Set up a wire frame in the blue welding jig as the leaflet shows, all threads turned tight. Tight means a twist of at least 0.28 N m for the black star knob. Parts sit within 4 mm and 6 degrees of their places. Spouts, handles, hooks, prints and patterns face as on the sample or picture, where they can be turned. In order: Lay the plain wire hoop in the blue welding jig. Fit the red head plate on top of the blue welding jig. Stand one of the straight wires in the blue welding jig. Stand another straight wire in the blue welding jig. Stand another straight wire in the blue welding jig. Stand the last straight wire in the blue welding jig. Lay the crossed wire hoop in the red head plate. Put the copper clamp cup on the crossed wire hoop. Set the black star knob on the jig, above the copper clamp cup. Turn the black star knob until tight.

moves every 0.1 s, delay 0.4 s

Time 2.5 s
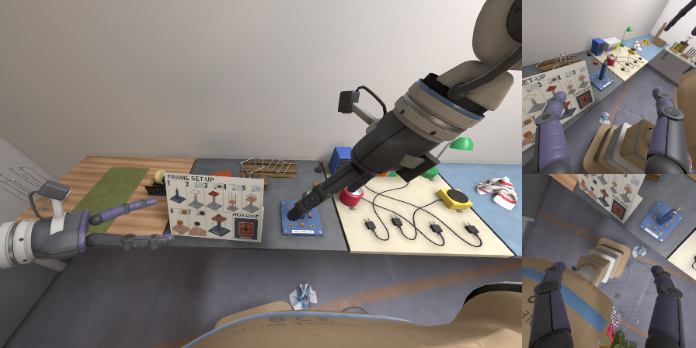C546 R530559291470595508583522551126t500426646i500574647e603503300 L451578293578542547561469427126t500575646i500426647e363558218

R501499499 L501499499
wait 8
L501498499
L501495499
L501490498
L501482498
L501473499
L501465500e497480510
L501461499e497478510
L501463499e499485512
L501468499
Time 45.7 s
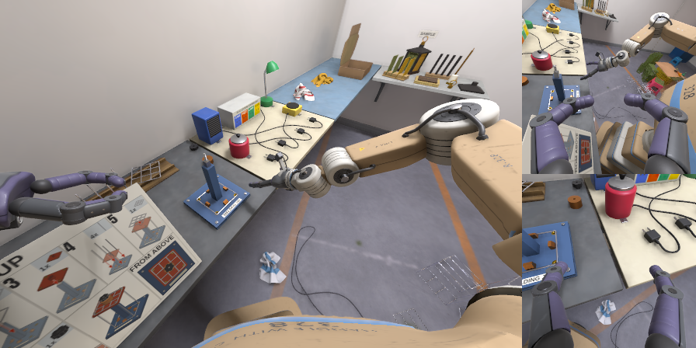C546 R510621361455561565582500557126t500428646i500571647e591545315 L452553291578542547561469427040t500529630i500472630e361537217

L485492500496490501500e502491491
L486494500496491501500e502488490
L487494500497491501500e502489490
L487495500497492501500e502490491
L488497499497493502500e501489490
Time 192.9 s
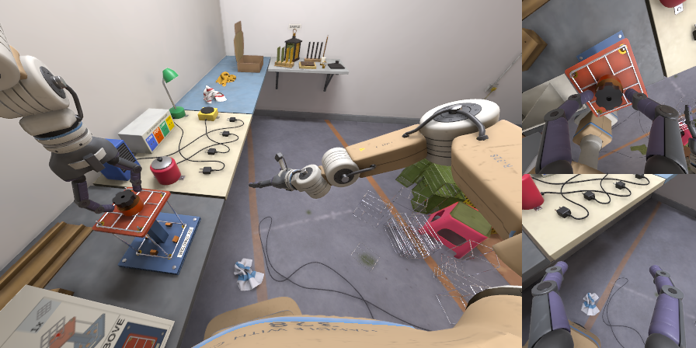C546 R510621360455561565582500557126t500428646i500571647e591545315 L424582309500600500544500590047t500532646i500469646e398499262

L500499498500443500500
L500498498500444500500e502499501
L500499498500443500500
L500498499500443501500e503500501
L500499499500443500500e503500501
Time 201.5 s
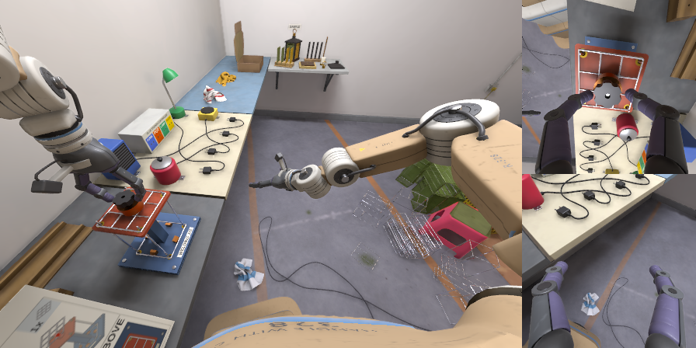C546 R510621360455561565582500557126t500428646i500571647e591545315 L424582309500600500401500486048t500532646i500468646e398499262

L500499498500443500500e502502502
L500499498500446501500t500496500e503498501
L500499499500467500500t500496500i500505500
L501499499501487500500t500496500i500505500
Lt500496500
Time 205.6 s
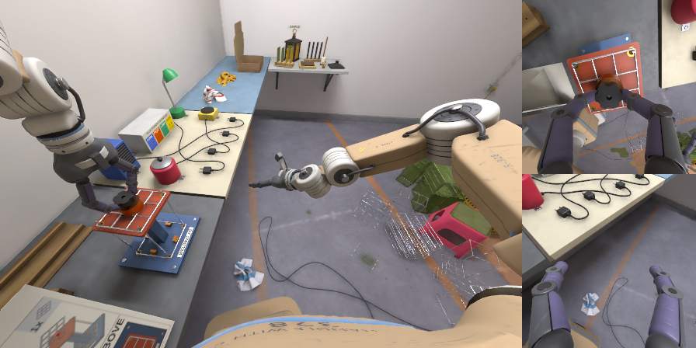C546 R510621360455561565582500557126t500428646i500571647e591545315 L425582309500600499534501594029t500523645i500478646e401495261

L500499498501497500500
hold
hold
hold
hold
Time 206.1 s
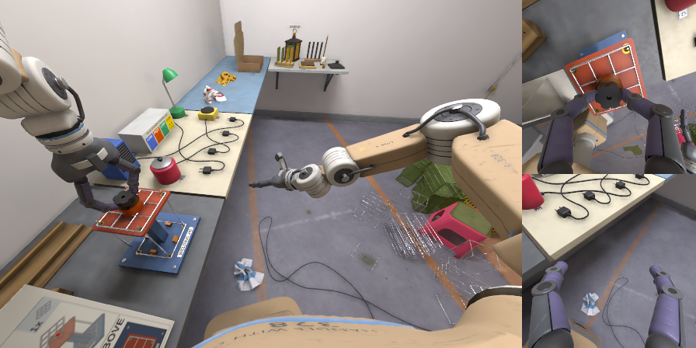C546 R510620360455561565582500557126t500428646i500571647e591545315 L425582309500600500543500590029t500523645i500478646e400496261

Lt500486495i500523491
L500499499t500499500i500502500
Lt500502500i500498500
L500499499500501500500t500504500i500496500
Lt500508500i500491500
Lt500510500i500490500
Lt500505500i500493500
hold
L500497498
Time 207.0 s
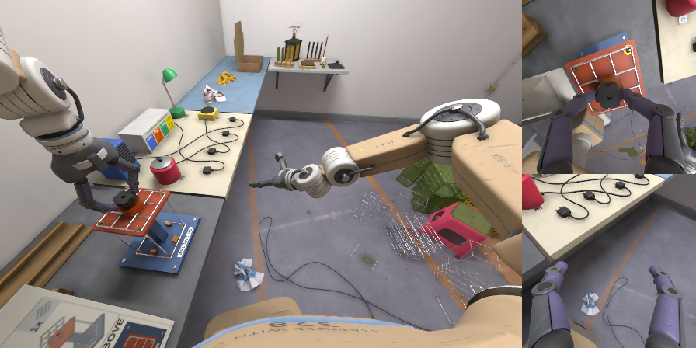C546 R510620360455561565582500557126t500428646i500571647e591545315 L425582309500600500541500591034t500526645i500475647e400496261

L500493498
L501486498501500500500t500500501
L501477496503500500500
L501471491506500501500
L501469486510500501500
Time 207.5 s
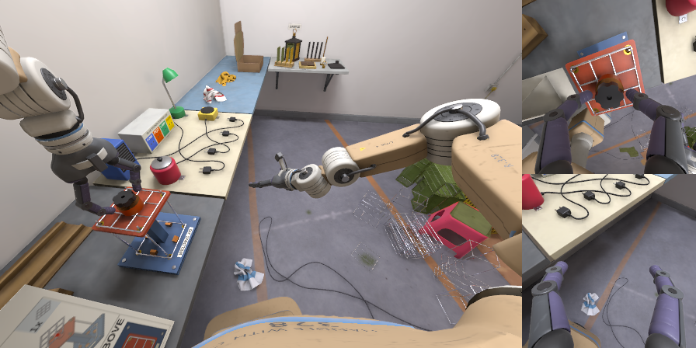C546 R510620360455561565582500557126t500428646i500571647e591545315 L424582309500600500542500591050t500534645i500467647e400496261

L501471485513500501500
L501476485513500501500e488489471
L502482487510500501500
L502488491507500501500
L501493495
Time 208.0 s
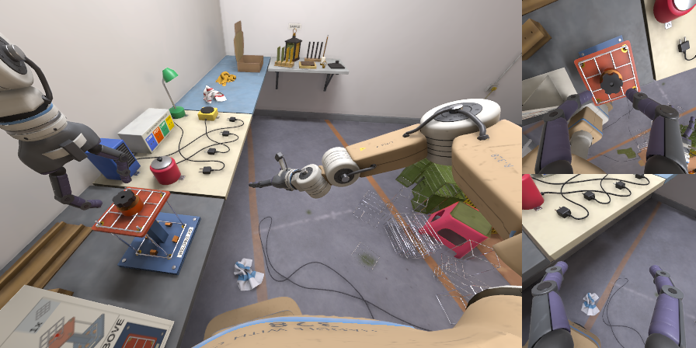C546 R510620360455561565582500557126t500428646i500571647e591545315 L425570306499600509542493591050t500534646i500467647e397490252

L500497497501500500500
hold
hold
hold
hold
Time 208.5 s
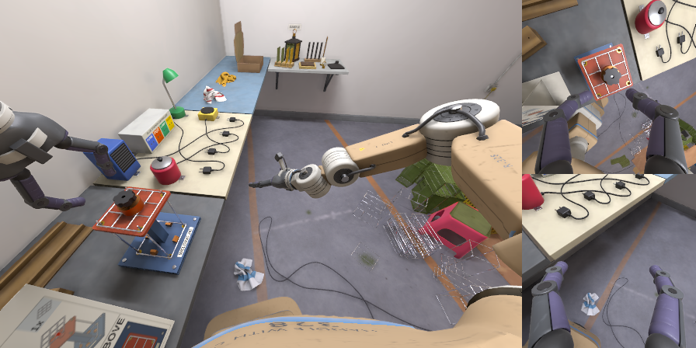C546 R510621361455561565582500557126t500428646i500571647e591545315 L425562301497597525542478588050t500534646i500467647e393487241

hold
hold
hold
hold
hold
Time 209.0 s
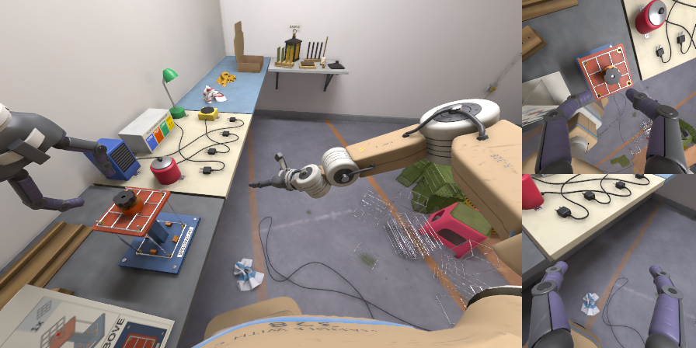C546 R510621360455561565582500557126t500428646i500571647e591545315 L425562301497597525542478588050t500534646i500467647e392487241

hold
hold
hold
hold
hold
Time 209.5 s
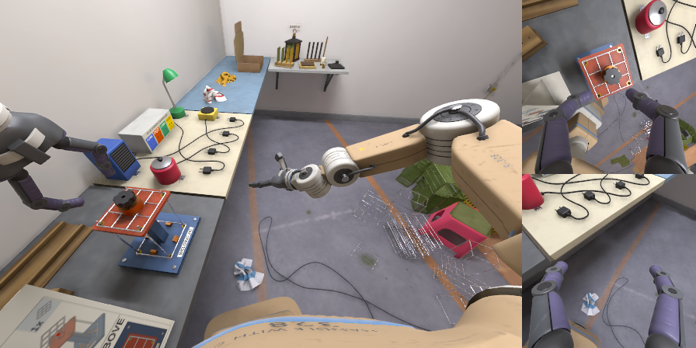C546 R510621360455561565582500557126t500428646i500571647e591545315 L425562301497597525542478588050t500534646i500467647e392487241

done
